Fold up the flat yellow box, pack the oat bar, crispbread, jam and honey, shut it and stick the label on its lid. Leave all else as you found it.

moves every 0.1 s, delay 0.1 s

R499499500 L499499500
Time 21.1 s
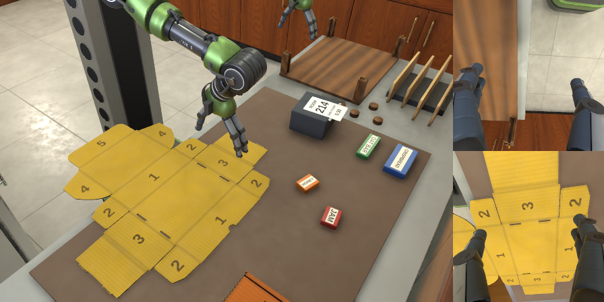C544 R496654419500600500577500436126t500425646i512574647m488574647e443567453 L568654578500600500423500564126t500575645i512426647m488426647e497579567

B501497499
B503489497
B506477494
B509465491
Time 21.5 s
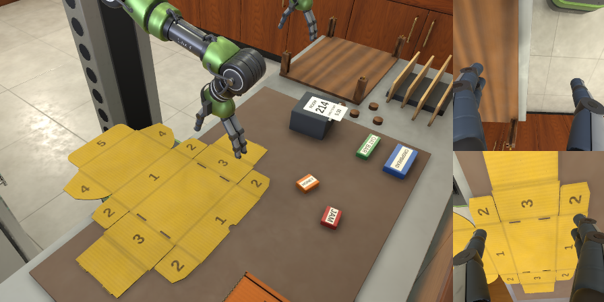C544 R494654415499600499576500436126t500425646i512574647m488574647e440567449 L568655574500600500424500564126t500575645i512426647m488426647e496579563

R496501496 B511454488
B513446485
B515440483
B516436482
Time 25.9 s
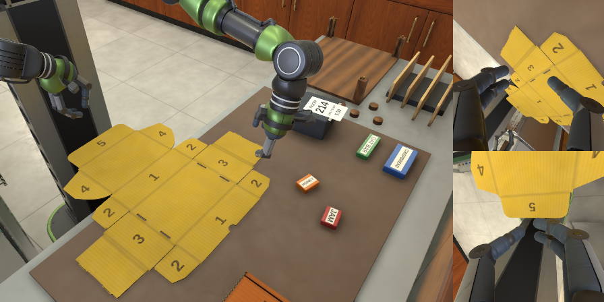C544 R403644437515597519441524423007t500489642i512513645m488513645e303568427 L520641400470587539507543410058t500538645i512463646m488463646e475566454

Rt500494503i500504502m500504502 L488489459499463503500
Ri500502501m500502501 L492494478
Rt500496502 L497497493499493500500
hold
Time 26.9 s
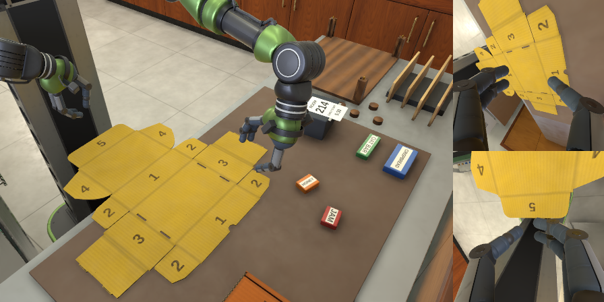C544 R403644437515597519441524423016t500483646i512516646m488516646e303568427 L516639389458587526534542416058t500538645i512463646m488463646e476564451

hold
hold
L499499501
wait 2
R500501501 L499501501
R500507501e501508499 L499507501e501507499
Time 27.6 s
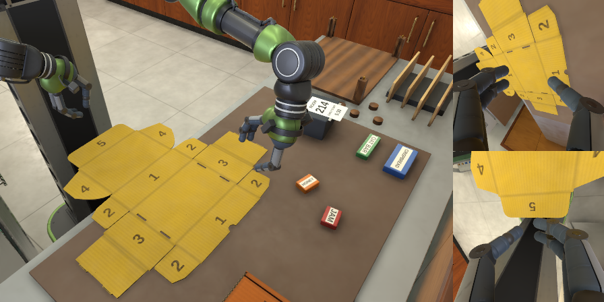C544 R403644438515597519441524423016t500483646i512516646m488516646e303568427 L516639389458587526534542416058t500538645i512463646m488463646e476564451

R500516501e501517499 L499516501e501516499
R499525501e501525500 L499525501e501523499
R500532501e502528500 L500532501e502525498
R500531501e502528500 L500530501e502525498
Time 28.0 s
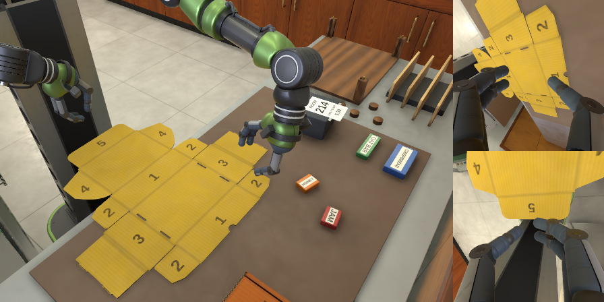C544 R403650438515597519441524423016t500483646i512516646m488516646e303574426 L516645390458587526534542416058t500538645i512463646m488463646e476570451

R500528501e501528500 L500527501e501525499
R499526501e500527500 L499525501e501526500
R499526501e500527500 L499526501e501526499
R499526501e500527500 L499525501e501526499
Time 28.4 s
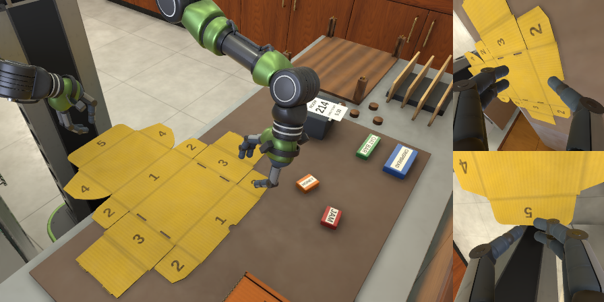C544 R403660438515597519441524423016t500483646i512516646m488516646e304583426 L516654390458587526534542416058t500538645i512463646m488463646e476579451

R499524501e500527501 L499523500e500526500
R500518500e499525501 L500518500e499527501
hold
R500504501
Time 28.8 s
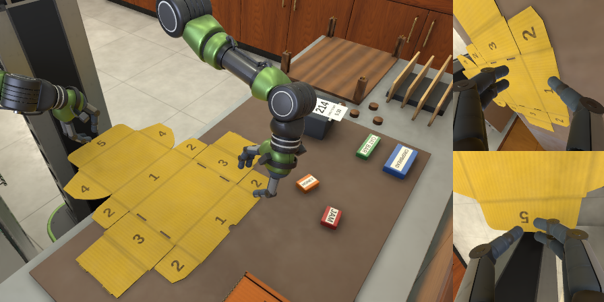C544 R403667438515597519441524423016t500483646i512516646m488516646e303591427 L516662389458587526534542416058t500538645i512463646m488463646e476587451

R499501501
hold
L499500501
hold
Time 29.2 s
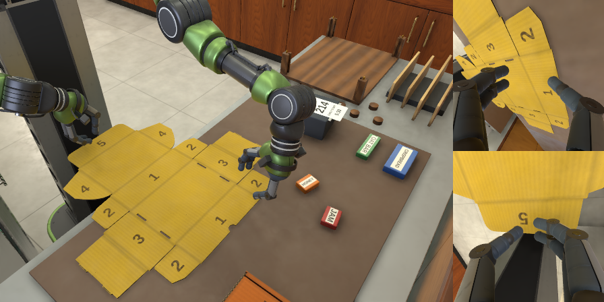C544 R403668438515597519441524423016t500483646i512516646m488516646e303591427 L516662389458587526534542416058t500538645i512463646m488463646e476588451

hold
R501508500 L500504501
R503522500500500501500 L500511500
R504534500 L501517500
R503539500 L502521500
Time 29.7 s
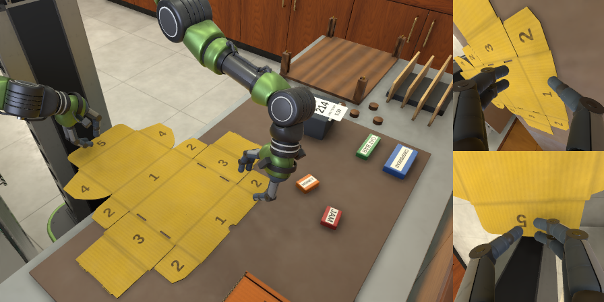C544 R404673438514597519441524423016t500483646i512516646m488516646e306593426 L516665389458587526534542416058t500538645i512463646m488463646e477587450

R501539500 L502522500
R500539500 L502522500
R499531500 L501517500
hold
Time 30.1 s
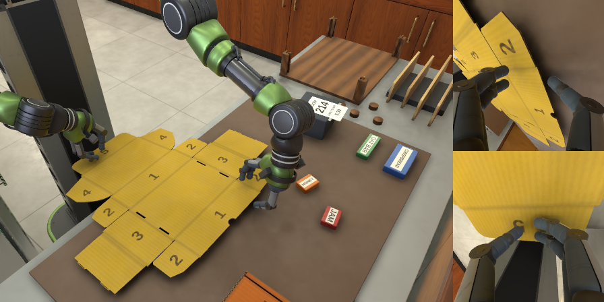C544 R404686437514597519441524423016t500483646i512516646m488516646e311596426 L517673389458587527534542416058t500538645i512463646m488463646e480583447

R499507501
hold
Lt500503501
Ri500501501 Lt500504501
hold
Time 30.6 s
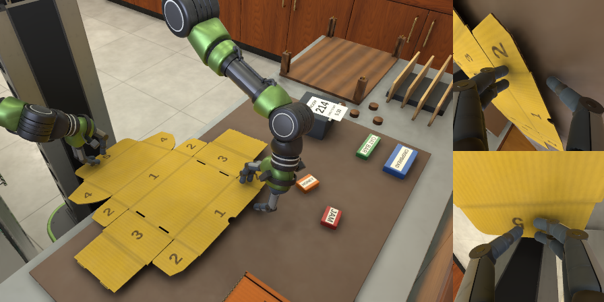C544 R404688438514597519441524423016t500483646i512516647m488516646e311596426 L517673389458587526534542416056t500536645i512463646m488463646e480582446

Lt500505501
L496502504t500506501
L491502508
L486502511t500506501
L482503514501500501500t500506501
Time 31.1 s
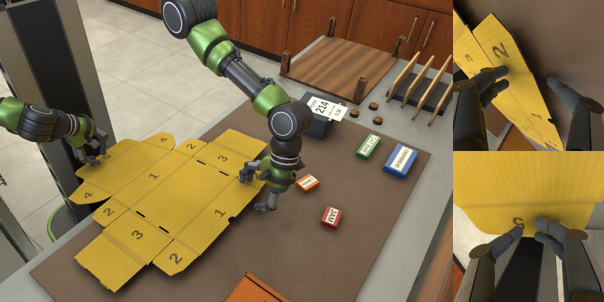C544 R404688438514597519441524423016t500483646i512516647m488516646e311596425 L516673390459588525535541416060t500539645i512463646m488463646e478585449

R501485499 L483503513t500504501
R503463498499501500500 Lt500502501
R510445493 L492504507502500502500
R517440488 Lt500499501
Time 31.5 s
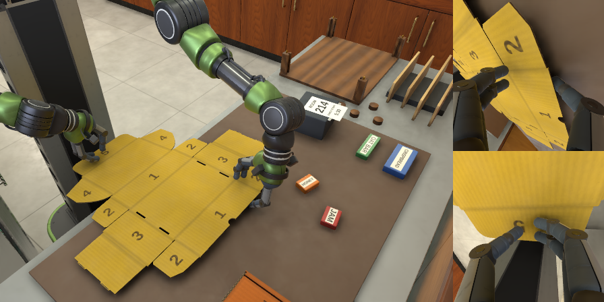C544 R405679437514597519440523423016t500483646i512516647m488516646e309595426 L513672392459588524535540415063t500543646i512463646m488463646e474590453

R529451478
R541469469 Lt500498500
R551485461 Lt500497500
R556493457500500500500
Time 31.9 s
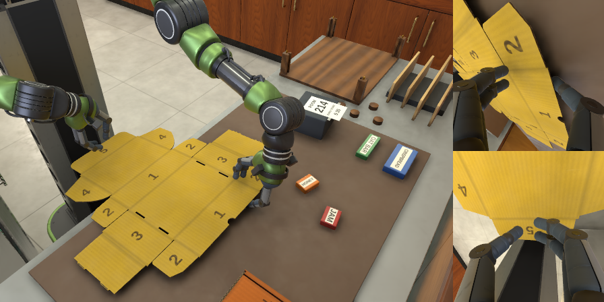C544 R417666428515597519440524424016t500483646i512516647m488516646e318599430 L513672392459588524535540415062t500542646i512463646m488463646e474590453

R557495456 Lt500497500
R557495456 Lt500497500
R557496456 Lt500497500
R557496456
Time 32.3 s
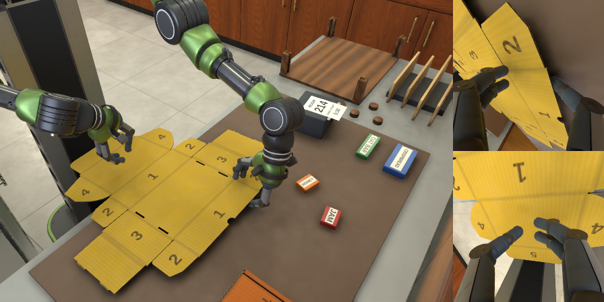C544 R436665413514597519440524424016t500483646i512516647m488516646e340606425 L513673392458587525535540415060t500539645i512463646m488463646e474590453

R557496456 Lt500497501
R557495456 L496503504
R557496457
R557497457
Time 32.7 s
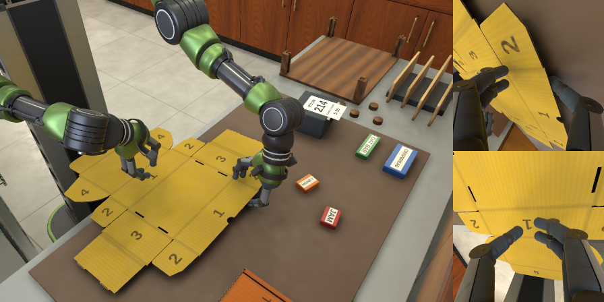C544 R456664398514597519440524424016t500483646i512516647m488516646e361607415 L513673392458587525535541416057t500537646i512463646m488463646e474590453

R548509463
R535526473 Lt500501500
R519536485
R508534494
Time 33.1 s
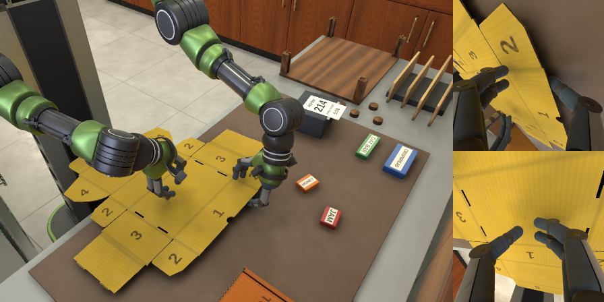C544 R469670388514597519440524424016t500483646i512516647m488516646e377604406 L513673392458587525535541416057t500537645i512463646m488463646e474590453

R502527498 Lt500502500
R500524500
R499519501 Lt500502500
R499515501m500502502
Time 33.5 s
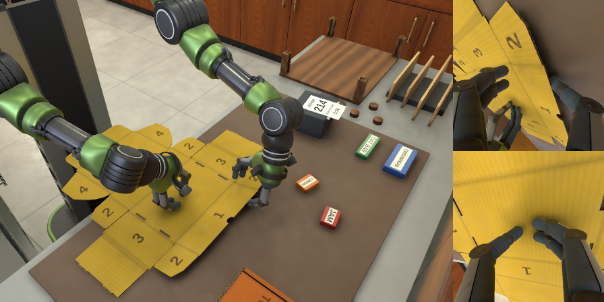C544 R470676387515597518440523424011t500483646i512511644m488512644e379603404 L513673392458587525535541416059t500539645i512463646m488463646e474589453

Ri500506503m500505504 Lt500501501
Ri500508505m500507505
R500512504i500511505m500509506
Ri500512506m500511506
Ri500514507m500512507 L497502504500500501500t500500501
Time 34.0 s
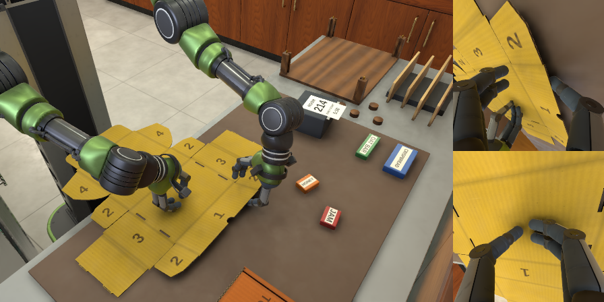C544 R470677386515597518440523424009t500483646i512509643m488510643e380602404 L513673392458587525535541416059t500539646i512463646m488463646e474589453

Ri500515507m500514507 L495497509494499502500t500495499i500504500m500504500
Ri500517507m500515508 L493491515487497503500t500488498i500509499m500508499
Ri500518507m500516508 L492486517481498504500t500480495i500513498m500513498
Ri500519508m500517508 L491484517479500504500t500478495i500512498m500513498
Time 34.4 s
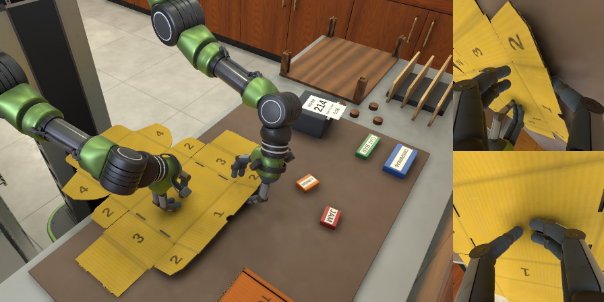C544 R470676387514597518440523424010t500483646i512510644m488511644e380603404 L511671395456589514537532413047t500534645i512470645m488470645e469595461

Ri500520508m500518508 L489483517480504502500t500502501i500495501m500495501
Ri500521507m500519508 L486482517482508498500t500510503
Ri500522507m500519508 L482482519487510493500t500512503
Ri500522506m500520507 L477484520491511490500t500506501
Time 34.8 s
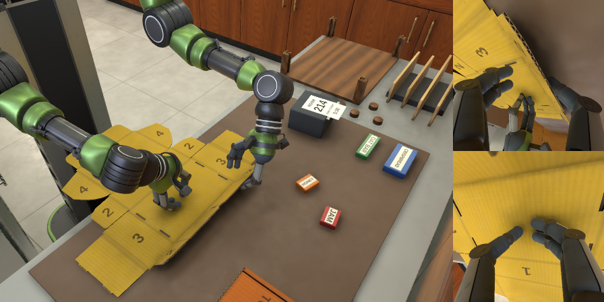C544 R470676387514597518440523424012t500483646i512512645m488512645e380603404 L507665400458591498531512406055t500538646i512466646m488466646e460602473

Ri500523506m500520507 L473488520495510488500
Ri500523506m500521507 L470493521496509487500t500499499
Ri500524506m500521507 L470500521497508487500t500497499
Ri500525506m500522507 L471506521497507487500t500495499
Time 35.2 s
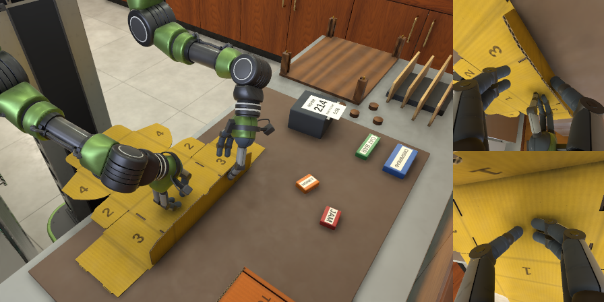C544 R470676387514597518440523423013t500483646i512513646m488513646e380602404 L499663407472596496523503403060t500543646i512465646m488465646e447606483

Rm500523507 L473513520499508487500t500493499
Ri500526506 L479513516500507489500t500493499
Ri500527506m500524507 L499500501500502498500t500492499
L519483487499498506500t500492500
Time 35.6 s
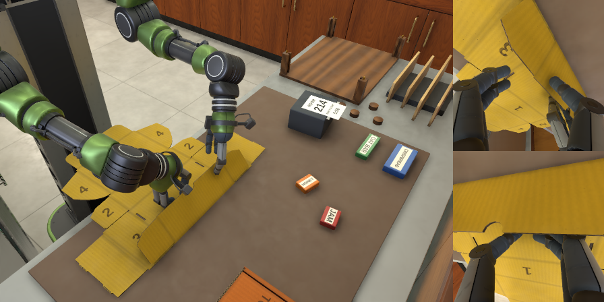C544 R470676387515597518440523423013t500483646i512513646m488514646e380602404 L493666412484599497516499401057t500539645i512465646m488465646e438607491

Ri500527505m500524506 L536465480498498507500t500492500
Ri500528505m500525506 L537459486497504503500
L527467510493513497500
R497512501i500528505m500525506 L513482534488521493500t500499500i500505500m500505500
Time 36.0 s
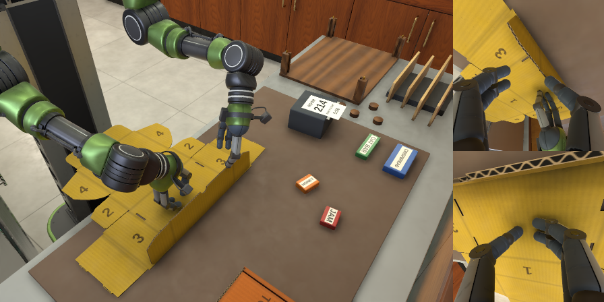C544 R471675387514597518440523424014t500483646i512514646m488515646e380602404 L504654408479598493514496401050t500532645i512465646m488465646e447606484

R497493502500499499500 L502502550485528493500t500502500i500512500m500512500
R492475508499496499500i500528505 L497517551482532495500
R479470523494489500500m500523504 L493531542479535498500i500512500m500512500
R465474541489483500500t500495500i500506499m500509499 L490539534476535500500i500512500m500512500
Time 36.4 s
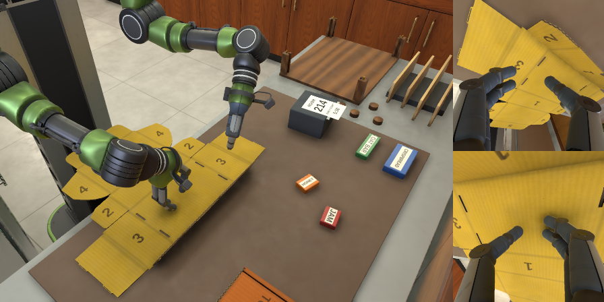C544 R469670389514598517443522421037t500483646i512539651m488536652e376604407 L504658424480596481480477405040t500534645i512476646m488476646e441607490

R452486556484477500500t500487500i500495496m500499496 L487542529473533500500i500512500m500512500
R446495562482475499500t500482500i500496495m500498495 L487539526472528500500t500496500i500501500m500501500
R444499563481473499500i500497497m500498496 L490527518479519499500t500486498i500505498m500505498
R443501561481472499500m500499498 Lt500493500i500503500m500504500
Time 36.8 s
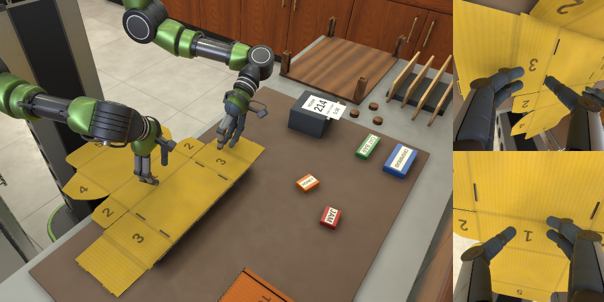C544 R453667408512599501467505406051t500467646i512535647m488535647e358607417 L500670432471587461451452427028t500530645i512484646m488484646e445607490

R441501559482471499500 Lt500489500m500504500
R439501557483470498500 L499501499500501500500t500490501
R437499555484468498500 Lt500490500
R436497554485466497500 Lt500497499i500504499m500504499
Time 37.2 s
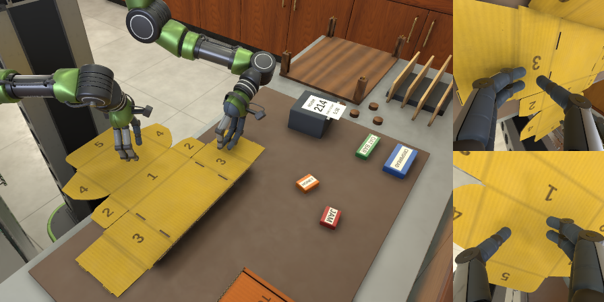C544 R433667427517597485501484401053t500465646i512535647m488535647e338606418 L500671432470586459448450431012t500517645i512488647m488488646e446607490

R435497552486464496500 Lt500490495i500511496m500511496
R435500550487461495500 Lt500499500i500502500m500501500
R437508544486458494500 Lt500491497i500505498m500504498
R443514537486458493500 Lt500504503i500494502m500494502
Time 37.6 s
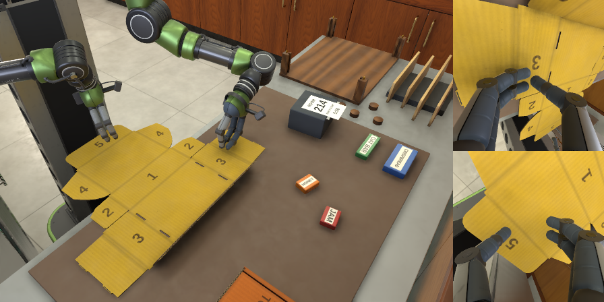C544 R412667444530593478540467415053t500465646i512535647m488535647e324601404 L499671432470586460449450431001t500512643i512494645m488493645e446607490

R461514524490469495500 Lt500502501i500498501m500499501
R479509512 Lt500496499i500503499m500504499
Lt500501501i500499501m500499501
R498501502 Lt500495499i500503499m500503499
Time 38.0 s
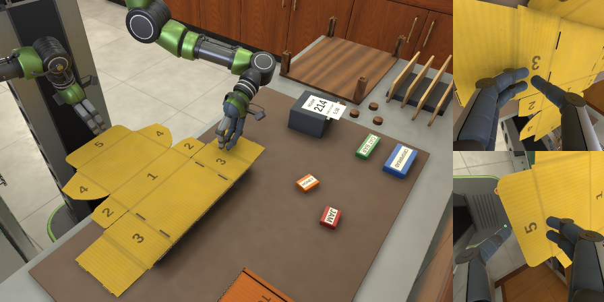C544 R403670449541589480559457432053t500464646i512535647m488535647e326599394 L499671432470586460449450431000t500510643i512494645m488494645e446607490

Lt500503502i500495501m500495502
Li500496501
R500501501 L499500501
Re502496501 L499501501t500501501e502495500
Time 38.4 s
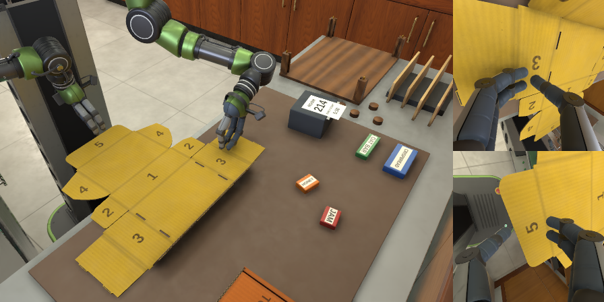C544 R403670450540589480560458432053t500464646i512535647m488535647e326599394 L499671432470586460449450431005t500512645i512490646m488490646e446607490

Re502490501 Le504489499
Re503484501 Le506482498
Re503482502 Le507479498
Re503482502 L500499500e508479498
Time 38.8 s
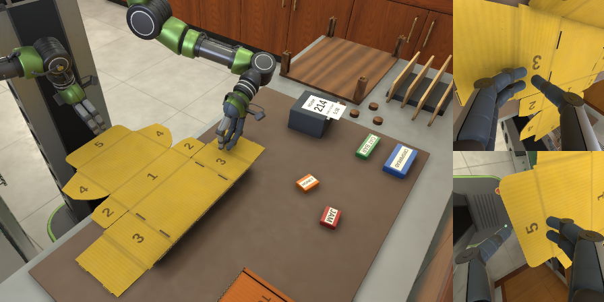C544 R403670450540589480559458432053t500464646i512535647m488535647e326595395 L499672432470586460449450431006t500512646i512489646m488489647e448602490

R499500500e503485502 Le506482498
R499499500e502489501
hold
hold
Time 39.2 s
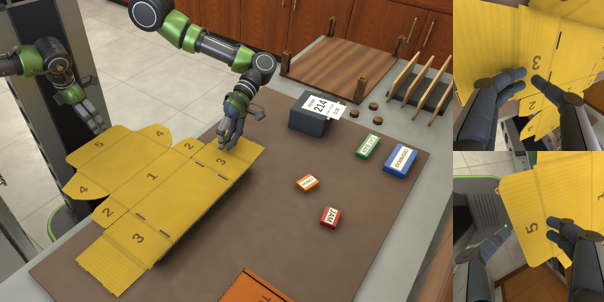C544 R403670450540589480559458432053t500464646i512535647m488535647e327591395 L499672432470586460449450431006t500512646i512489646m488489647e450597489

R499500501
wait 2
L498505501
R499503500 L498511500
R499519499 L498517500
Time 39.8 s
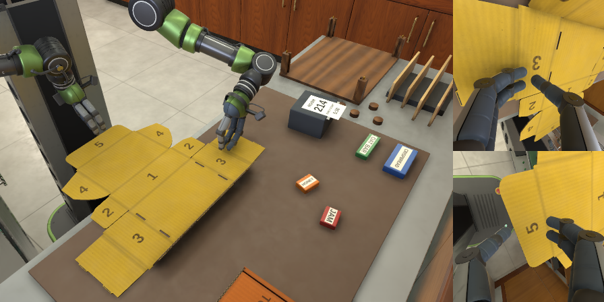C544 R403670450540589480559458432053t500464646i512535647m488535647e327591395 L499673432470586460449450431006t500512646i512489646m488489647e450597489

R500533496 L498517500
R506528491499500499500 L498513500
R513509487499499498500 Li500497501m500497501
R517481486497500496500 Lm500494503
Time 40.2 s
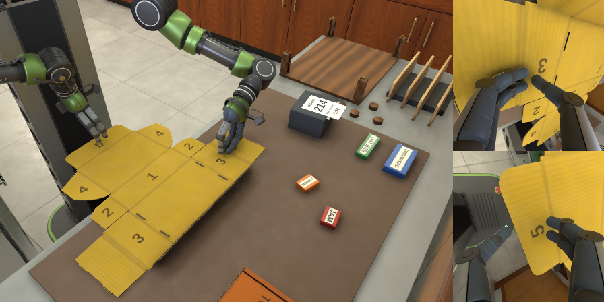C544 R404678448541589479559457432053t500464646i512535647m488535647e328592398 L500676433470586460448450431001t500512646i512494644m488494644e452597488

R516461488494500495500 Li500492504m500492504
R512448491492500493500 Li500491504m500490504
R510442493490500492500t500501500 Li500490505m500489505
R511439492489500491500 Li500488505m500488505
